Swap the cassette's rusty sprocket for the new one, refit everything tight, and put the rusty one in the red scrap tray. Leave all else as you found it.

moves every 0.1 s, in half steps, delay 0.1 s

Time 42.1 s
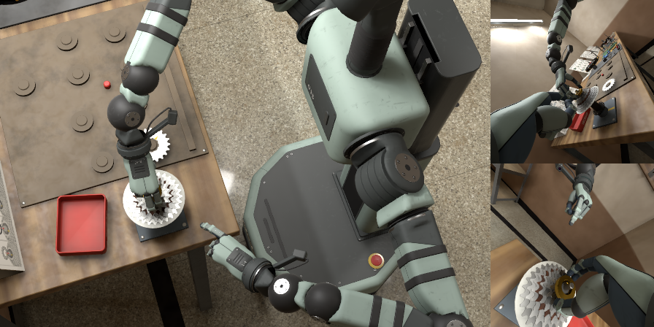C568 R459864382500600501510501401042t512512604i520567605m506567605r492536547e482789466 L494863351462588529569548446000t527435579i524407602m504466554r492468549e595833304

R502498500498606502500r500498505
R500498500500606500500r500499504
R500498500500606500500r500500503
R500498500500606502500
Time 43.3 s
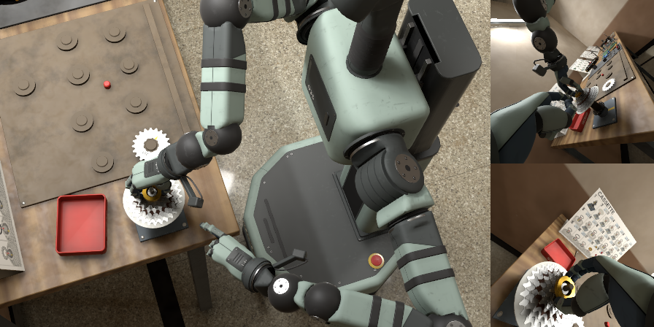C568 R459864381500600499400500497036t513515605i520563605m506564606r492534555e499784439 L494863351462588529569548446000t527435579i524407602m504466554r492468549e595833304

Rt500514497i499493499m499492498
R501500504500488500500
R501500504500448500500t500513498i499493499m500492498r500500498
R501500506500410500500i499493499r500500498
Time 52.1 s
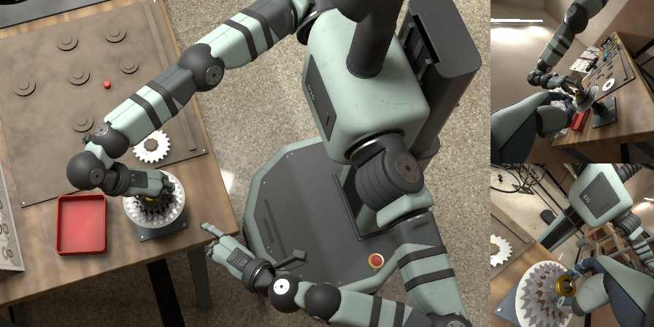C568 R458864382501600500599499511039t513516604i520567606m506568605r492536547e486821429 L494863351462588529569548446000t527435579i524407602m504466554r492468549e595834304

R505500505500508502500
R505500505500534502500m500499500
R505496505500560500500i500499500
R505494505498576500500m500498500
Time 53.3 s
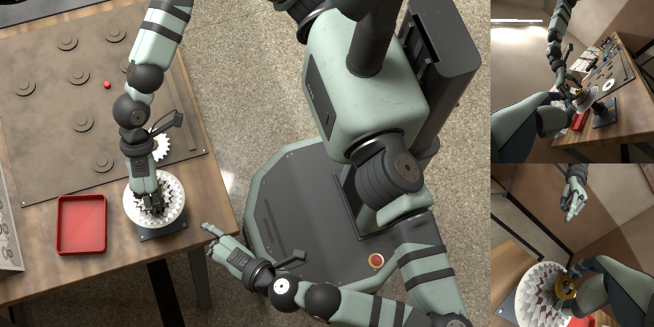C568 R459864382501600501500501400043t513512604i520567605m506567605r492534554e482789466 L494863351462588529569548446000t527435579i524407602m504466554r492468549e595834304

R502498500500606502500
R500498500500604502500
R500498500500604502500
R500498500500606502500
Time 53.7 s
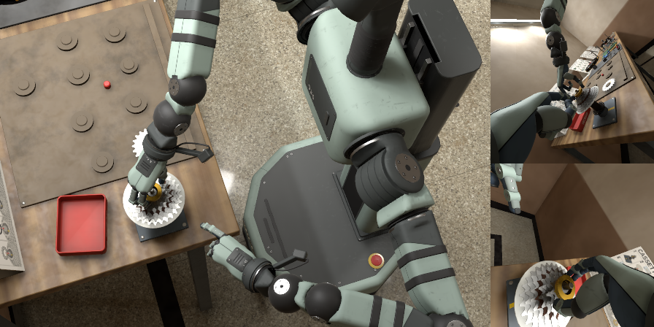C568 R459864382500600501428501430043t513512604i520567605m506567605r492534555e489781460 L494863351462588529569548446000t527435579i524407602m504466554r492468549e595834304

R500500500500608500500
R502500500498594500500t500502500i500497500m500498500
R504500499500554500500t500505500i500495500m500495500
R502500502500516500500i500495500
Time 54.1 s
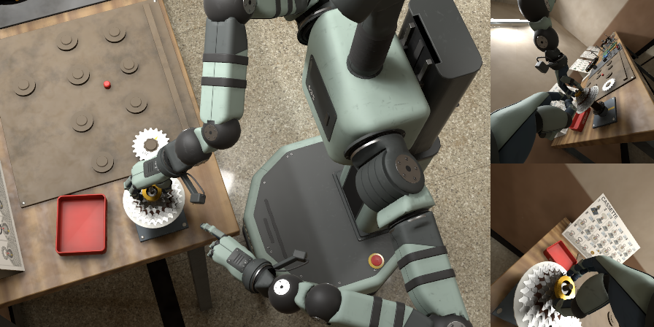C568 R459864381500600500400500496039t513513604i520565606m506566605r492534555e501783438 L494863351462588529569548446000t527435579i524407602m504466554r492468549e595833304

Rt500504500i500495500m499500500
Rt500501500i500499500m499499500
Rt500506499i500497499m500497499r500500499
Rt500510499i499495499m500494499r500500497
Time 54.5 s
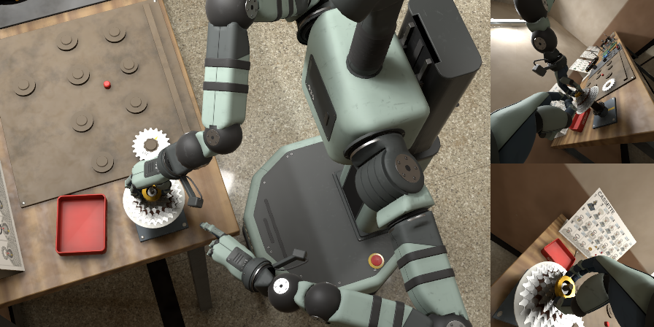C568 R459864381500600500400500497036t513515604i520563606m505564605r492534555e501783438 L494863351462588529569548446000t527435579i524407602m504466554r492468549e595833304

Rm500495499
R503500504500486500500t500510499i499494499m500495499
R501500504500446500500m500495499r500500498e470490550
R501500504500410500500t500510498r500500498
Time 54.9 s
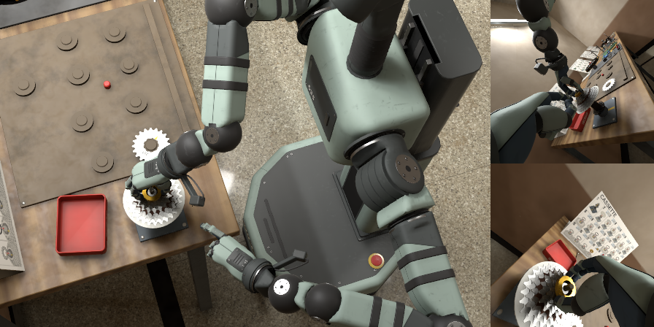C568 R459864381500600501402500479034t513516605i520562605m505563605r492534552e498781443 L494863351462588529569548446000t527435579i524407602m504466554r492468549e595833304

R501502506498396498500t500512498i500493499m500494499r500500498
R501502506498396498500t500514497r500500498
R501500504500396500500i499492499m500493498r500500498
R501502504500394500500t499514497r500501498
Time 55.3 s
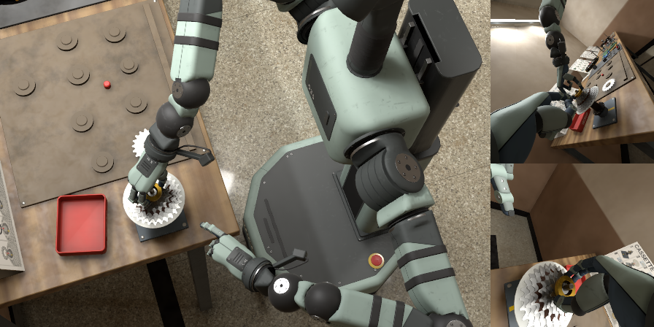C568 R459864381500600501446501416034t514517604i521562605m505563605r492534550e488782462 L494863351462588529569548446000t527435579i524407602m504466554r492468549e595833304

R501502504498392500500
R499500504498394498500r500501499
R499500504500394498500
R499502504500394500500
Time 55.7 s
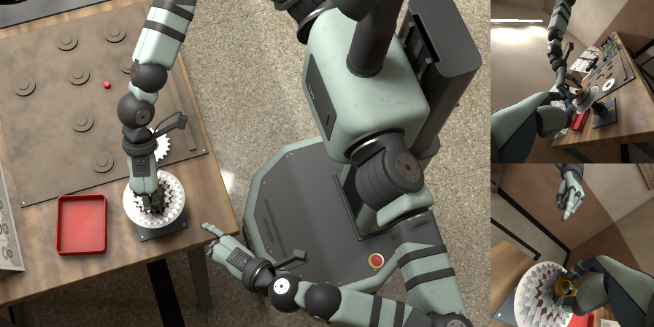C568 R459864382500600500513500401034t514516604i520562606m505563605r492535548e483788466 L494863351462588529569548446000t527435579i524407602m504466554r492468549e595834304

R498502502500392500500r499501499
R496502503500392500500
R496502503500394498500
R498502502500400500500
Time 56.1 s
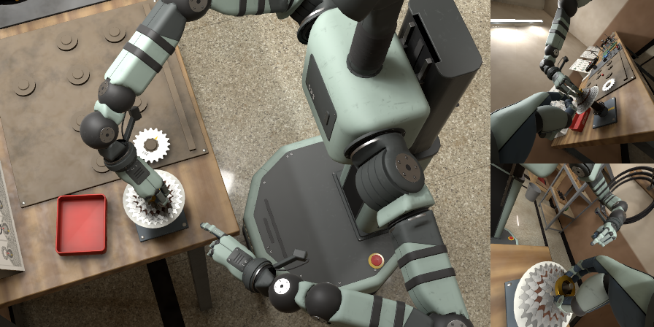C568 R459864382500600500581500442034t514517604i520562606m505563605r491536547e480798453 L494863351462588529569548446000t527435579i524407602m504466554r492468549e595834304

R498502502500412500500
R498502502502424500500t497513497r500501500e529578414
R500502502502438500500t498508499i499494499m500495499
R502500502500466500500t500501500i500498500m500498500r500499500
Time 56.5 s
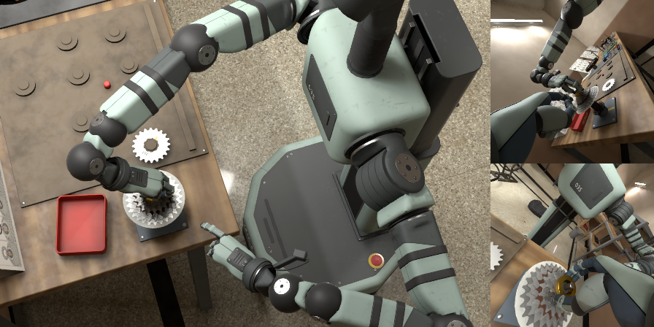C568 R459864382500600500600500501033t514518604i520563606m505565605r491536547e483814435 L494862351462588529569548446000t527435579i524407602m504466554r492468549e595833304

R502500502500488502500t501499500i500499500m500499500r500499500
Rt500498500i500499500m500499500
Rt500498500i499500500m500500499
Rt500498500
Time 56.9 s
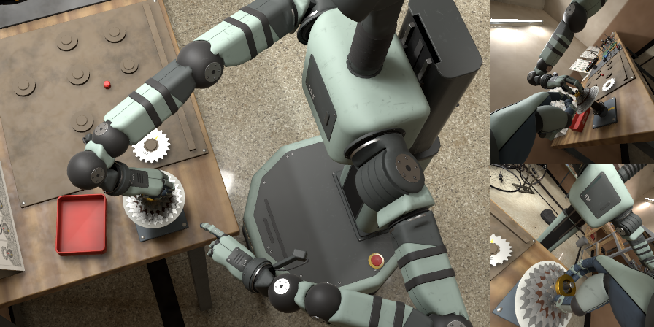C568 R458864382500600500599500512038t514515604i520566606m505566605r491535547e486820430 L494863351462588529569548446000t527435579i524407602m504466554r492468549e595833304

Rt500496500i500503500m500503500
hold
Ri500502499
hold
R505498505500510500500t499499500m500499500r500499503
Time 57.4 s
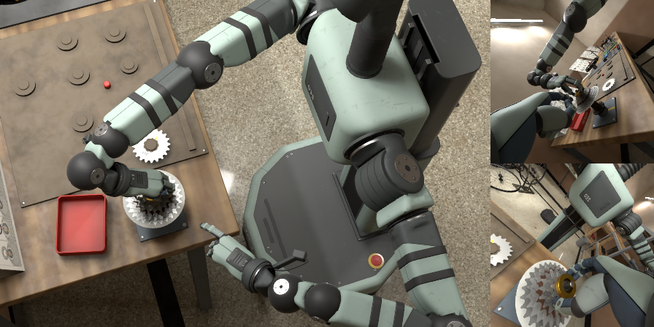C568 R458864381500600500599500511044t514512604i520568605m505569605r491535547e486820430 L494863351462588529569548446000t527435579i524407602m504466554r492468549e595833304

R503498506500538500500i500499500r500499504
R503498508500562500500r501499505e470440568
R505496507500576500500r501499505
R505496503500590500500
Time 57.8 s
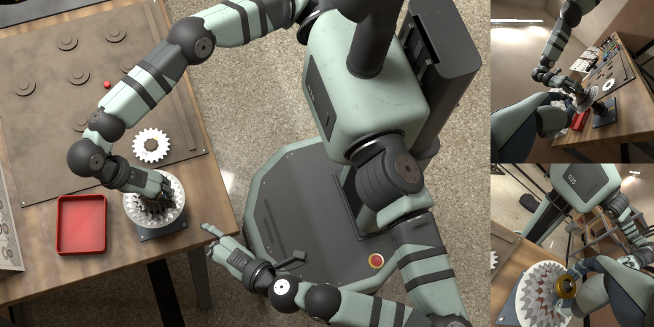C568 R458864382500600500598500478043t513512604i520567605m505568605r491534552e482811438 L494863351462588529569548446000t527435579i524407602m504466554r492468549e595833304

R504496501500602500500r500500502
R504496501498606500500r500500501
R505498503498606500500t499500500r500500501
R503498504500606500500e510456561
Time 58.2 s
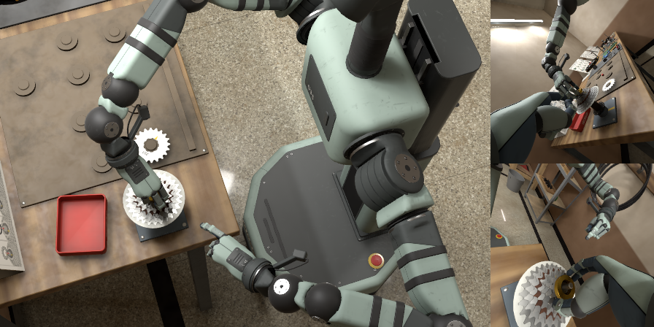C568 R459864382500600500546500411043t513512604i520567605m505568605r492534555e481792460 L494863351462588529569548446000t527435579i524407602m504466554r492468549e595834304

R502498502500604502500
R502500500500604502500
R502500500500604502500
R502498500500606502500
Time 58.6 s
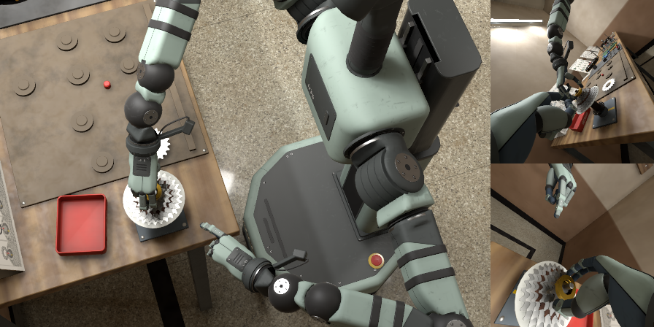C568 R459864382500600501468501405043t513512604i520567605m505568605r492534555e486783465 L494863351462588529569548446000t527435579i524407602m504466554r492468549e595833304

R502496500500606500500e539476441
R500498500500606500500
R500500498500606502500
R500500498500606502500e542520396
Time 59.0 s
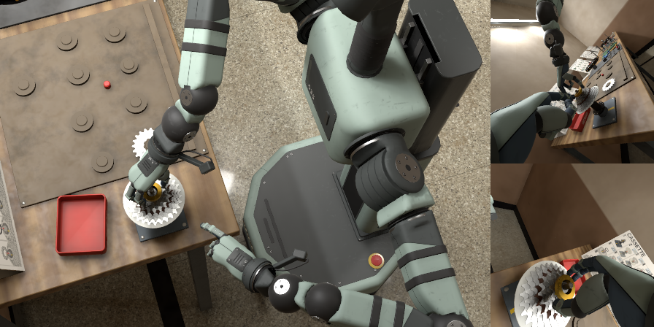C568 R459864382500600500410500456043t513512604i520567605m505568605r492534555e496779449 L494863351462588529569548446000t527435579i524407602m504466554r492468549e595833304

R502500500500590502500t500503500i500497500m500497500
R504502501500550500500t500505500i500495500m500495500
hold
Rt500504500i500495500m501500500
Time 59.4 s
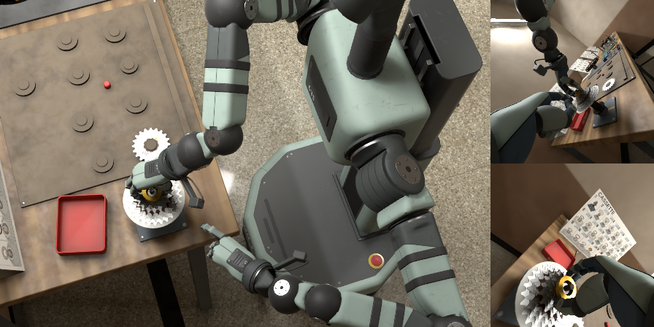C568 R459864381500600500400500497037t513515604i520563605m505565605r492534555e501783438 L494863351462588529569548446000t527435579i524407602m504466554r492468549e595833304

Rt500501500i499500500m500499500
Rt500506499i499497499m500497499
Rt500510498i499495499m500494498r500500498
hold
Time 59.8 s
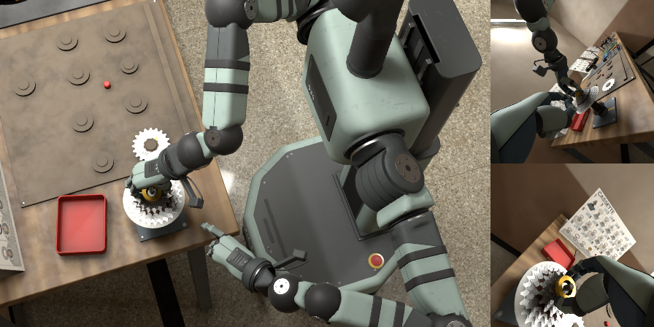C568 R459864381500600500400500497035t513516604i520563605m505564605r492534555e501783438 L494863351462588529569548446000t527435579i524407602m504466554r492468549e595833304

R501498504500484500500i499494500r500500497
R501500504500442500500
R501500504500408500500t500509498i499494499m500495499r500500498
R501500506498394498500t500511498r500500498
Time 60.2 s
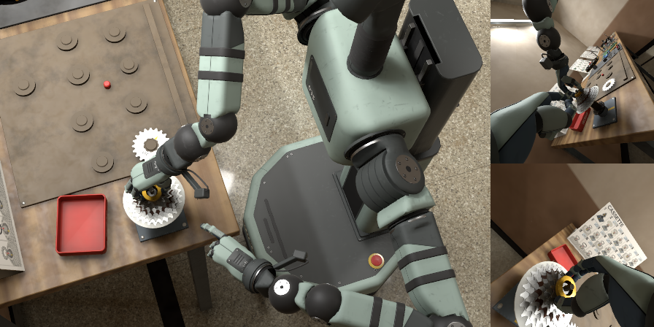C568 R459864381500600501405500468034t513516604i520562606m505564605r492534552e498781443 L494863351462588529569548446000t527435579i524407602m504466554r492468549e595833304

R501500506498394498500t500512498i500494499m500494499r500500498
R501500504500392500500t499514498i499493499r500500498e448528579
R501500504500392500500r500500498
R501500504498394498500m500493499r500501498
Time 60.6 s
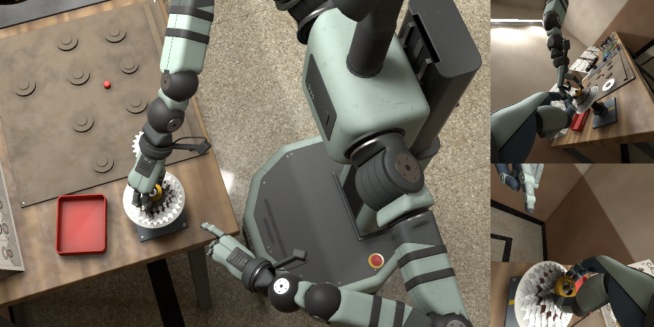C568 R459864382500600501466501406034t513516604i520562605m505563605r492534549e485784466 L494863351462588529569548446000t527435579i524407602m504466554r492468549e595833304

R499500504498394498500
R498500502498392500500
R498500502500392500500
R498500502500392500500r500501499
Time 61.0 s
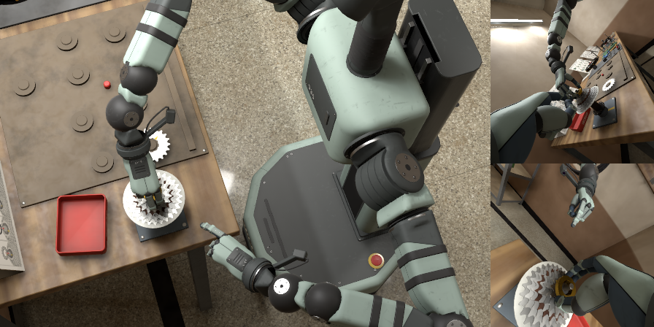C568 R459864382500600500544500410034t513516605i520562605m505563605r492535548e481792461 L494863351462588529569548446000t527435579i524407602m504466554r492468549e595834304

R498500502500394498500
R498500502500394498500
R498502502500400500500
R498502502500412500500
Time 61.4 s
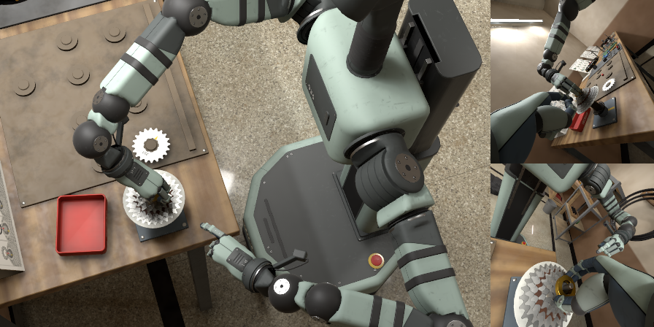C568 R459864382500600500595500468034t514517605i520563606m505564606r492536547e481806443 L494863351462588529569548446000t527435579i524407602m504466554r492468549e595833304

R498502502500424500500e529580416
R500502502500440500500t498512497i500491498r499501500
R502500502500468500500
hold
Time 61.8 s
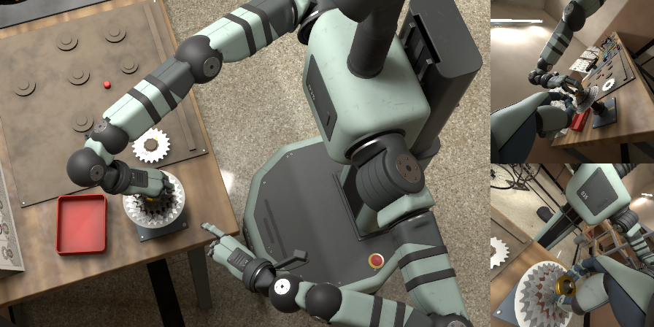C568 R458864382500600500599500511034t513518604i521564605m505565606r491536547e486820430 L494863351462588529569548446000t527435579i524407602m504466554r492468549e595834304

hold
hold
R503500504500500500500
hold
hold
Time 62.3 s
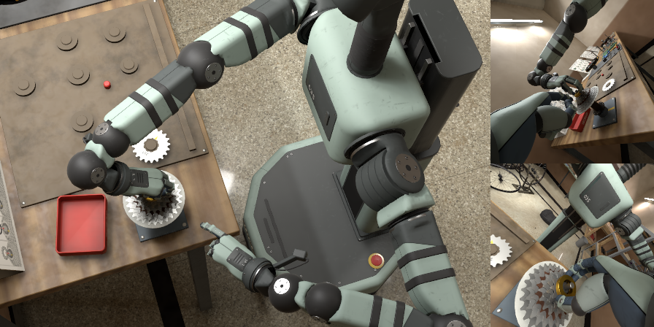C568 R459864382501600500599499512033t512518604i521563605m505565606r491536547e486820430 L494863351462588529569548446000t527435579i524407602m504466554r492468549e595834304

hold
Rt499508498i499494499m500494498
Rt500502500i500498500m500498500
R502500502t500499500i500501500m500501500
hold
Rt500499500i500501500m500501500
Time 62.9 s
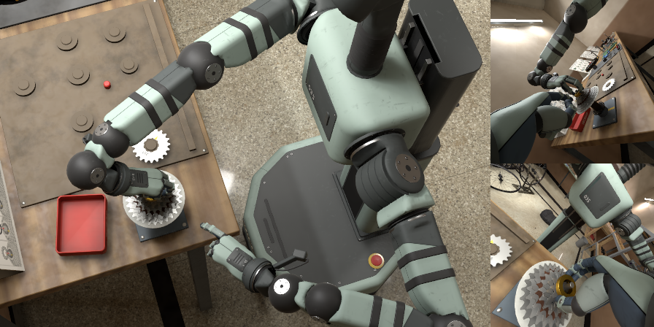C568 R458864382501600500599499512037t513516604i522565605m505566606r491536547e486821429 L494863351462588529569548446000t527435579i524407602m504466554r492468549e595834304

Rt500499500
Rt500497500i500502500m500503500
Ri500502500
Ri499502500
Rt500498500i499501500m500500499r500499501
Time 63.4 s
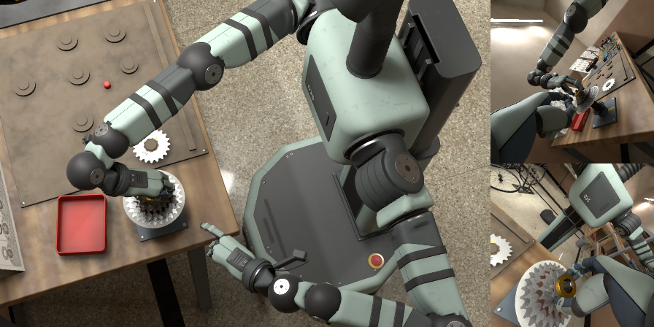C568 R458864381501600500599500511042t513514604i522568605m505569606r491536547e486821429 L494863351462588529569548446000t527435579i524407602m504466554r492468549e595834304

R505498505500508502500t500498500i499500500m500498500r500499503
R503498506500534502500m500498500r501498505
R505496507500560500500r501498505
R505494507500576500500r500499504
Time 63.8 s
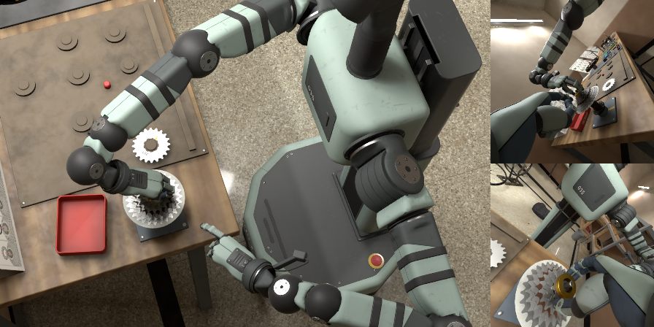C568 R458864382500600500599500487043t513512604i521568605m505568606r492534552e482811438 L494863351462588529569548446000t527435579i524407602m504466554r492468549e595834304

R505496503500590500500
R504498501498600500500r500500502
R504498501498604500500
R505498503500604500500i499499500
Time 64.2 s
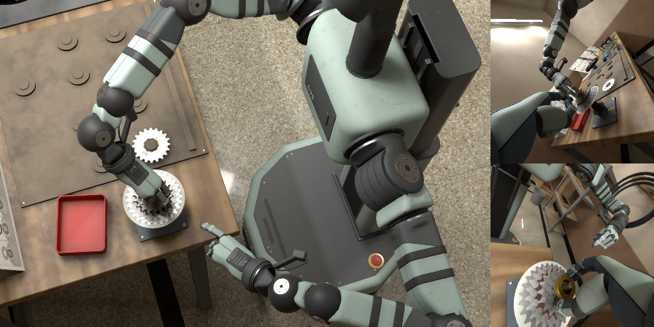C568 R459864382500600500565500424043t513512604i521568605m505567606r492534554e480796457 L494863351462588529569548446000t527435579i524407602m504466554r492468549e595834304

R502498502500604500500r500500501
R502498500500606502500
R502498500500606502500
R502498500500606502500
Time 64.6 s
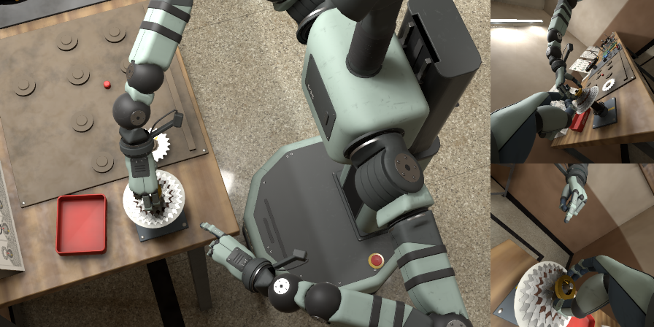C568 R459864382500600501490501400042t513512604i520567605m505567606r492534555e483788467 L494863351462588529569548446000t527435579i524407602m504466554r492468549e595834304

R500498500500606500500
R502498500500606500500
R502498500500606502500
R500500500500606502500
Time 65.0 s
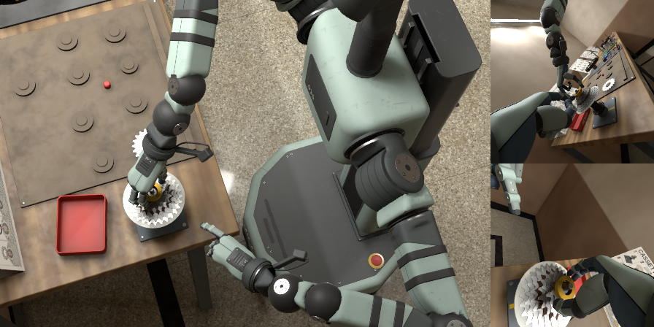C568 R459864382501600500422501438042t513512604i520567605m505567606r492534555e491781456 L494863351462588529569548446000t527435579i524407602m504466554r492468549e595834304

R500500500500606502500
R502500500500594500500t500502501i500498500m500497500
R502500502500554500500t500505501i500495500m500494500
Rt500505500
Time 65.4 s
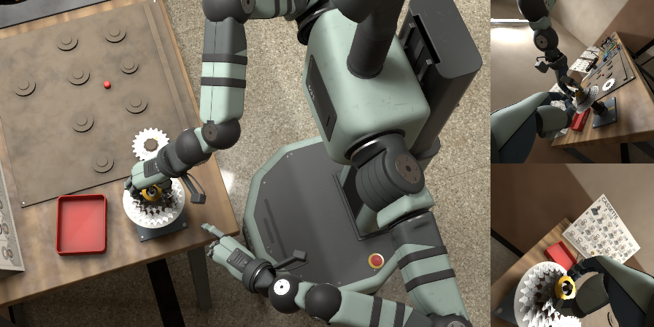C568 R459864381500600500400500494041t513513605i520566605m505566606r492534555e499783440 L494863351462588529569548446000t527435579i524407602m504466554r492468549e595834304

Rt500505500i500495500m500499500
R503500504t500501499i500499499m500498499
Rt500507499i500497500m500496499r500500499
Rt500512498i499494499m500493498r500500497
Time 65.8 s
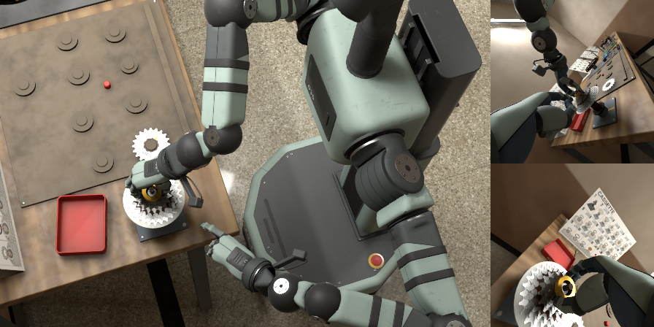C568 R459864381500600500400500497036t513515605i520563605m505564606r492534555e500783438 L494863351462588529569548446000t527435579i524407602m504466554r492468549e595833304

Rt500516497i499492499m500491498
R503500504500486500500
R501500504500446500500r500500498
R501500504500410500500r500500498e452488589
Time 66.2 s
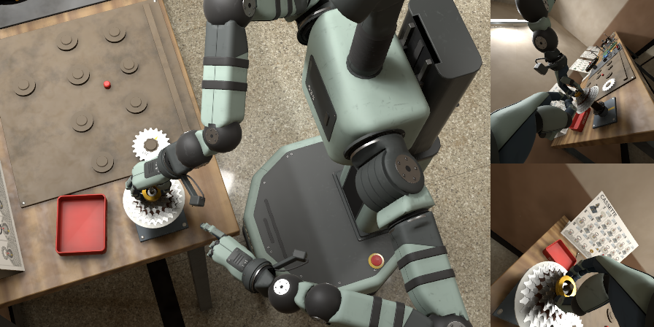C568 R459864381500600501402500479034t513516605i520562605m505563605r492534552e498782443 L494863351462588529569548446000t527435579i524407602m504466554r492468549e595833304

R501500506498396498500r500500498
R501500506498396498500
R501500504498394500500r500500498
R501500504500394500500
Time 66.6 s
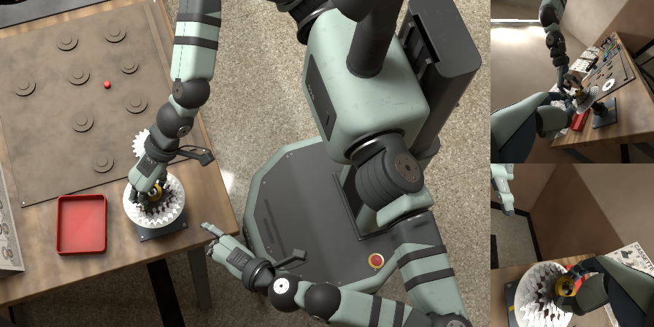C568 R459864381500600500446500416034t514516605i520562605m506563605r492534550e487783463 L494863351462588529569548446000t527435579i524407602m504466554r492468549e595834304

R501500504500394500500
R499500504498392498500r500501498
R499500504498392498500
R499502504500394500500
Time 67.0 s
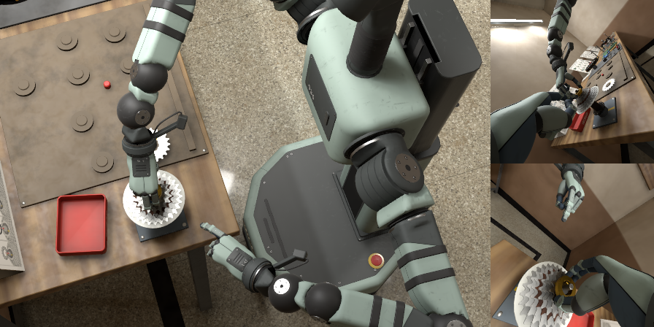C568 R459864382500600500524500403034t514516605i520562605m506563606r492535548e481790465 L494863351462588529569548446000t527435579i524407602m504466554r492468549e595834304

R498502502500394500500
R498500502500392498500t499515497r500501499
R498500502500394498500
R498502502500400500500
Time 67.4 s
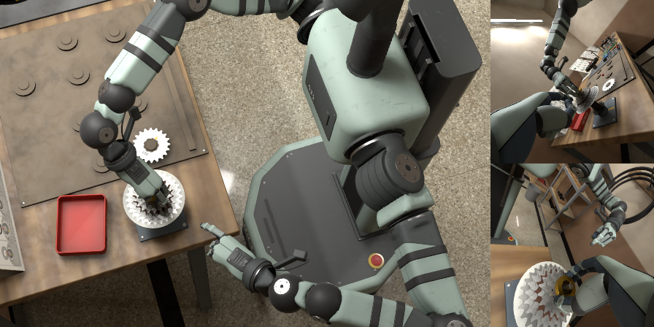C568 R459864382500600500586499450034t514516605i520563605m506563606r492536547e480802449 L494863351462588529569548446000t527435579i524407602m504466554r492468549e595834304

R498502502500412502500
R498502502502422502500e531576416
R500502502502438500500t499509498i500494499m500494498
R502500502500466498500t500501500i500498500m500497500
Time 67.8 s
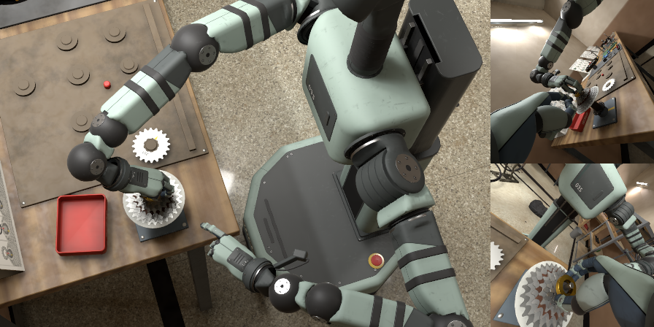C568 R459864382500600500600500506034t514518605i520564606m506565606r492536547e485817432 L494863351462588529569548446000t527435579i524407602m504466554r492468549e595833304

Rt500499500i499500500m500499500
Rt500499500i499500500m499500500
Rt500498500i499500500m500500499
Ri500501500
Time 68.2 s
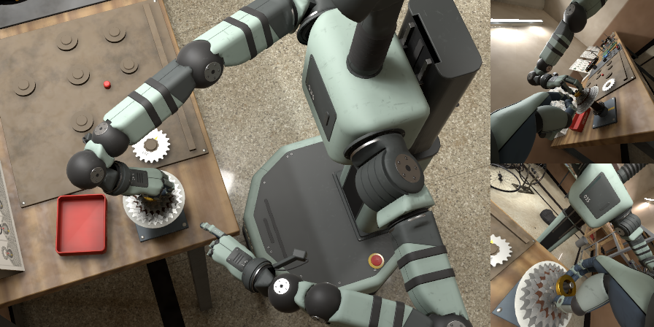C568 R458864382501600500599500511037t514516605i520565606m505566606r492536547e486820430 L494863351462588529569548446000t527435579i524407602m504466554r492468549e595834304

Rt500496500i500503500m501503500
Ri500504500
Rm500503500
Rt500498500i500500499m499500500r500499503
